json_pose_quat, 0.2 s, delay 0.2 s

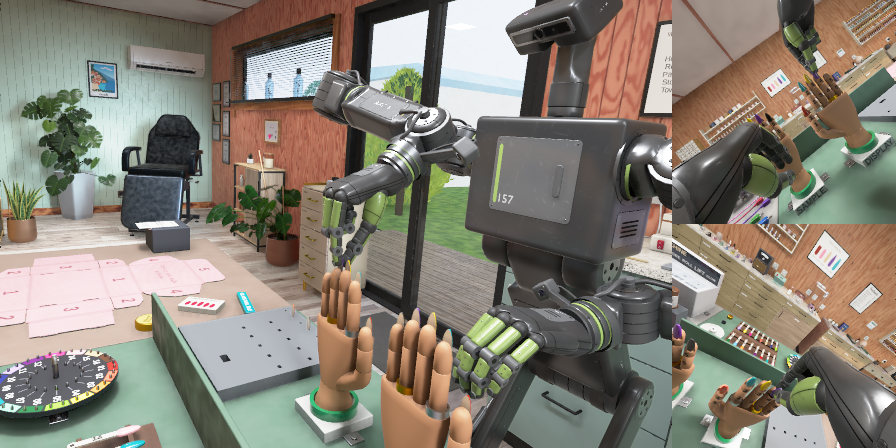R 519 3 1051, 23 2 -97, 96 -16 23, 0, tips 16 42 124, 17 54 126, 6 46 63, -10 43 55, -22 42 50. L 451 177 940, 63 -19 -75, -72 21 -66, 8, tips 15 -36 124, 21 -58 125, 4 -58 125, -12 -58 122, -28 -60 109. Camera 858 461 1218, -57 -80 -21, -82 57 6
{"right": {"position": [0.519, 0.003, 1.051], "rotation": [0.069, 0.755, 0.645, 0.096], "gripper": 0.000, "thumb": [0.016, 0.042, 0.124], "index": [0.017, 0.054, 0.126], "middle": [0.006, 0.046, 0.063], "ring": [-0.010, 0.043, 0.055], "little": [-0.022, 0.042, 0.050]}, "left": {"position": [0.451, 0.177, 0.940], "rotation": [0.210, -0.560, 0.749, -0.285], "gripper": 0.008, "thumb": [0.015, -0.036, 0.124], "index": [0.021, -0.058, 0.125], "middle": [0.004, -0.058, 0.125], "ring": [-0.012, -0.058, 0.122], "little": [-0.028, -0.060, 0.109]}}

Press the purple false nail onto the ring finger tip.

{"right": {"position": [0.520, 0.003, 1.050], "rotation": [0.075, 0.754, 0.645, 0.103], "gripper": 0.001, "thumb": [0.019, 0.063, 0.115], "index": [0.020, 0.033, 0.116], "ring": [-0.010, 0.042, 0.056], "little": [-0.022, 0.042, 0.051]}, "left": {"position": [0.452, 0.177, 0.940], "rotation": [0.210, -0.560, 0.749, -0.284], "thumb": [0.015, -0.035, 0.124], "index": [0.021, -0.059, 0.125], "middle": [0.004, -0.058, 0.126]}}
